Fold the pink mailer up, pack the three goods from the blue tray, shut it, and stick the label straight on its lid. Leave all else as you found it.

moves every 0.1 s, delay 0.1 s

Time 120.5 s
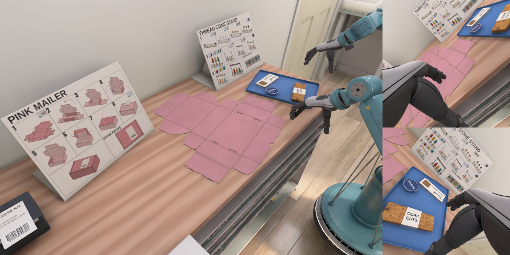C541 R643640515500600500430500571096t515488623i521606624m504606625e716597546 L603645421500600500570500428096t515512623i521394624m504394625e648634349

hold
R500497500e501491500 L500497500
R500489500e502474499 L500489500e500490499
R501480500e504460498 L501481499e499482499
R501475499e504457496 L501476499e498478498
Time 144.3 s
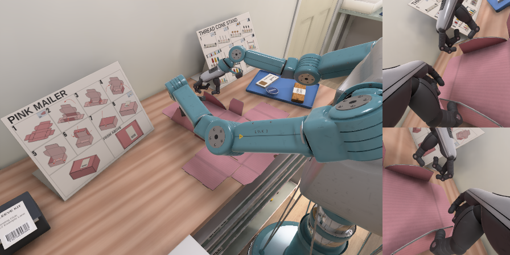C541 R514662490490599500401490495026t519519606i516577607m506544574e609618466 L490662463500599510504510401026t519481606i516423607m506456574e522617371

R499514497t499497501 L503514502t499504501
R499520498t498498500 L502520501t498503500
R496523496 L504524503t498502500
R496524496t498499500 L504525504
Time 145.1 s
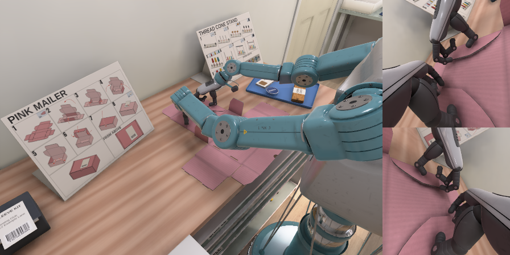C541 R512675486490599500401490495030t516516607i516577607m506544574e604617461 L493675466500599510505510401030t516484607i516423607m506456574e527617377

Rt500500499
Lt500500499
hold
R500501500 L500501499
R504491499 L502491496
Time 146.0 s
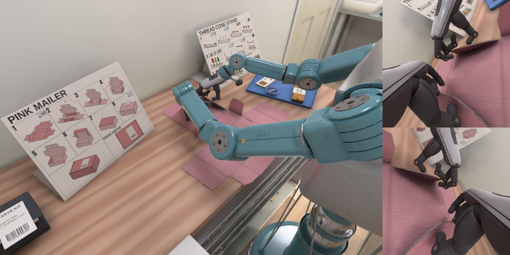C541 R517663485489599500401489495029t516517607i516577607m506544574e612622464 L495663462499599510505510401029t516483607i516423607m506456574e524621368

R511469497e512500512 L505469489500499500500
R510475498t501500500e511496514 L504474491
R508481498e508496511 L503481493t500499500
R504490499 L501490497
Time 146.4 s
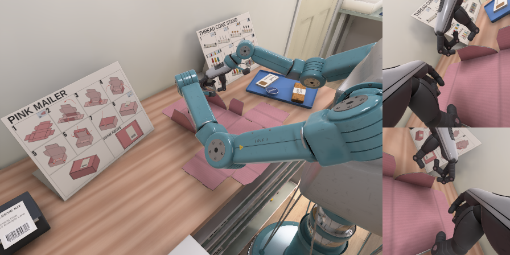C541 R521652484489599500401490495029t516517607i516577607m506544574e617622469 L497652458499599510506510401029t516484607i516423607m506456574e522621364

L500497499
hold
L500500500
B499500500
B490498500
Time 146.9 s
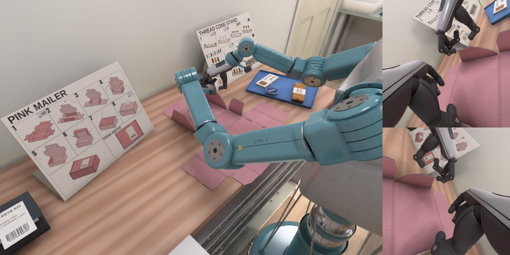C541 R521651484490599500401490495029t517517607i516577607m506544574e617622469 L497651457499599510505510401029t516483607i516423607m506456574e522621363

B476496501
B461495501
B453494501
B454494501
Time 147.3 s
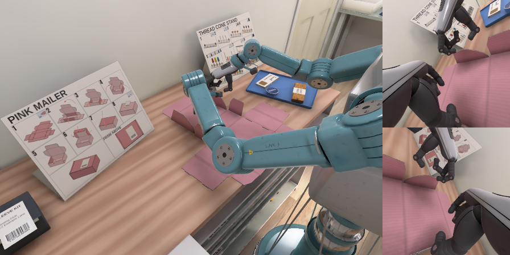C541 R531651477490599500401490495029t517517607i516577607m506544574e629622461 L507651450499599510506510401029t516483607i516423607m506456574e534621355

B463495501
B479497501
hold
hold
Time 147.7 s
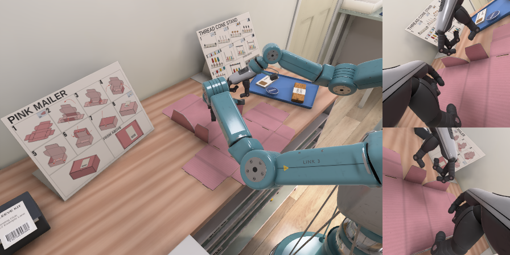C541 R543651468489599500401489494029t517517607i516577607m506544574e638622454 L519651442499599510506510401029t516483607i516423607m506456574e543621348

hold
hold
hold
hold
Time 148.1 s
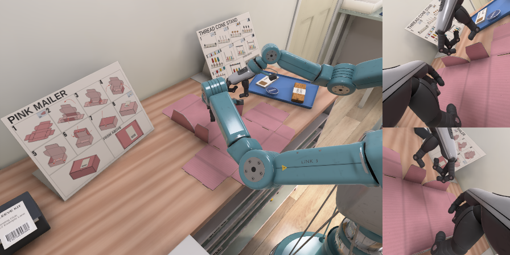C541 R542651469490599500401490494029t517517607i516577607m506544574e638622455 L518651442499599510506510401029t516483607i516423607m506456574e543621349

hold
R515501496e516507505 L504501484
R531503491e532515507 L508502468
R541505488 L511504458
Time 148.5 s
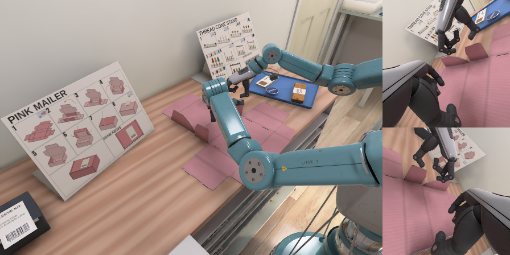C541 R546651468489599500401490494029t517517607i516577607m506544574e644625456 L519652438499599510506510401029t516483607i516423607m506456574e542625342

R543504488 L512504455
R545505488 L512506453
R545505488 L512505453500501499500
R545505488 L512505453
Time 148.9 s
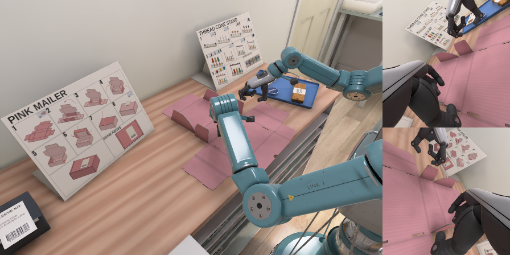C541 R565653463489599500401489494029t517517607i516577607m506544574e663632457 L524653419499599511506511401029t516483607i516423607m506456574e544631322

R544507488 L511506454
R542514489499501499500 L511513456
R537522491 L510521460
R529531494 L508531469
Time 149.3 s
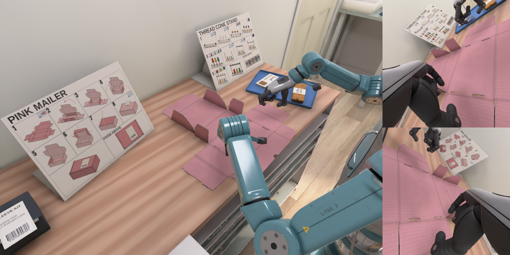C541 R581657459489599500401489495029t517517607i516577607m506544574e678634456 L529656402499599511505511401029t516483607i516423607m506456574e546632306

R521537496 L505537478
R514535497 L503536485
R510529498 L502530489
R507521499 L501521493
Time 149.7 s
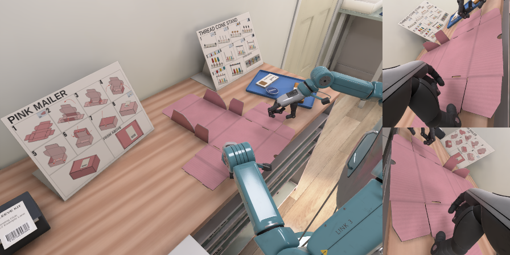C541 R591672457490599499401490495029t517517607i516577607m506544574e691636450 L532672391500599511505511401029t516483607i516423607m506456574e554633293

R504513499 L501514496
R499507497 L504507501
R495502494 L506502505
R494502493t499500500 L506502507t501501500
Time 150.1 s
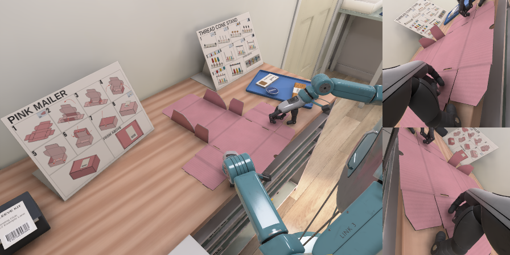C541 R593677456490599500401490495029t516517607i516577607m506544574e691637449 L533677390499599511505511401028t515483607i516423607m506456574e555634293

R495501494 L505501506499500500500
R496499496502500498500t501500500 L504498504497501502500
R497495497505500496500t502500500 L504495504495500505500
R496491497507500494500 L504491504494500506500t503500500
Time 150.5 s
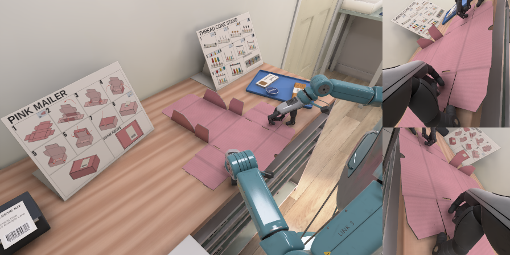C541 R591677454492600501400492495029t514516607i516577607m506544574e690638448 L534677391498600508504508400030t514484607i516423607m506456574e555634295

R496489496506500494500 L504489504494500505500t504499499
R495487495t504501499 L505486505
R494484493499500501500t504502499 L506484506501499500500t504498499
R493481491496500504500t505502499 L508482508504500497500
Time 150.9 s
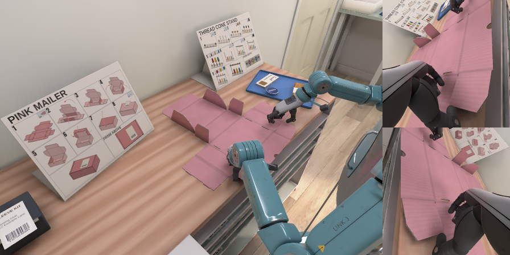C541 R591673454499600509400500494030t514515607i516577607m506544574e686638449 L534672391491600500504500400031t514485607i516423607m506456574e553635298

R490480489494500506500 L510482511506500494500t505498499
R487482486493500506500t506503498 L513482514507500493500t505497498e504505507
R484484483494501505500 L516484517506499494500
R481489480496501503500t506503498 L519489520t506497499
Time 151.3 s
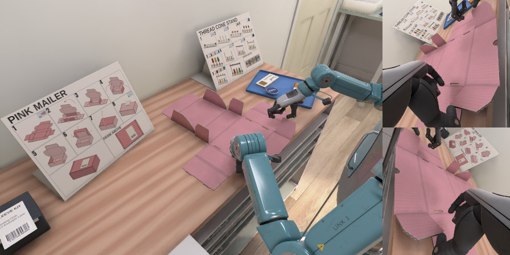C541 R587663450492600502401492494029t514516607i516577607m506544574e682638450 L538663396497600508504508400029t515484607i516423607m506456574e553635301

R479495478t505501499e479510488 L520494522t505499499
R479500478 L520500522501500499500
R481504479t501498501 L519504521t502502500
R483507481t500497501 L518507519t501503501
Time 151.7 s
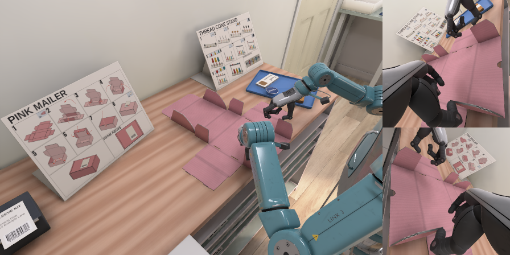C541 R579659441490600499401490495025t520520605i516577607m506544574e673641446 L546659404499599510505510401025t519480605i516423607m506456574e555638310

R485510484t499496501 L516510516t499504501
R492512492500500501500t498497501 L508513508t498504501
R500515499t498497500 L501515501
R501521500t498498500 L500520500t498502500
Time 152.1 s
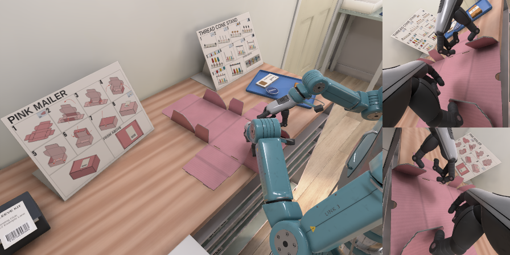C541 R574663436490600499401490495028t519517607i516577607m506544574e670642443 L551663410500599510505510401029t519483607i516423607m506456574e557640313

R497525497t498499500 L503524503
R496524496 L504525504t498501500
R496520496 L503521504
R497513497 L502513503
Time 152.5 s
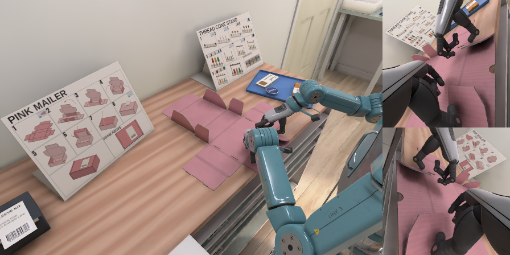C541 R574673435490599499401490495030t516516607i516577607m506544574e672644439 L552673411500599510505510401030t516484607i516423607m506456574e561642312

R498507498 L502506502
hold
Rt501500500 Lt501500500
hold
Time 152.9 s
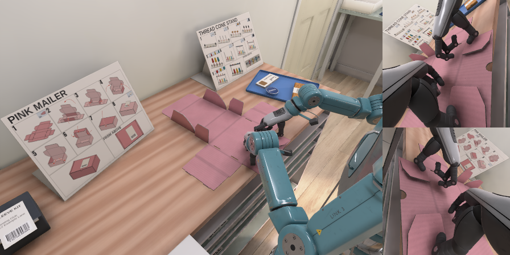C541 R573675434490599500401490495030t515516607i516577607m506544574e672644439 L552675411499599510505510401030t514485607i516423607m506456574e562642312

Rt501501500 Lt502499500
Rt502501500
hold
R499502500 L500502501
R500487503 L497487500t503499499
R501469507 L494469499
R503455512 L490454497500499500500
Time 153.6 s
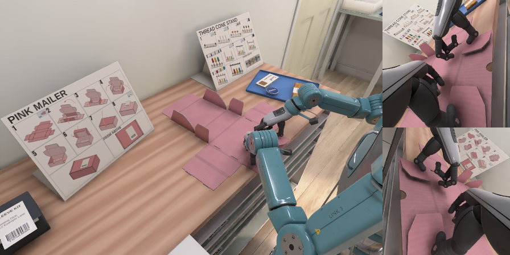C541 R573673435490600499401490495029t516517607i516577607m506544574e672644440 L552673411500599510505510401029t516483607i516423607m506456574e561642313

R505452516500499501500 L486452494t499501500
R509462528500499500500 L474463489
R513477540t499500500 L461477483
R516491547 L454491479e484486483
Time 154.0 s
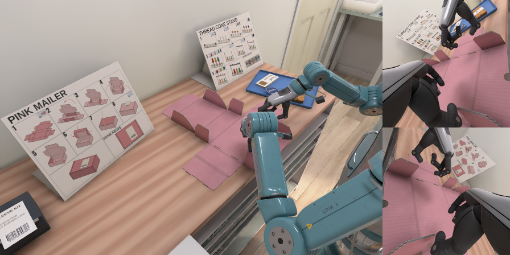C541 R576655442489599500401489494029t517517607i516577607m506544574e670639448 L545655408499599510506510401029t517483607i516423607m506456574e552637314

R518501550 L452500478
R518505551e519489514 L452505478
R518506551e516490512 L451506478
R517510550 L452510478
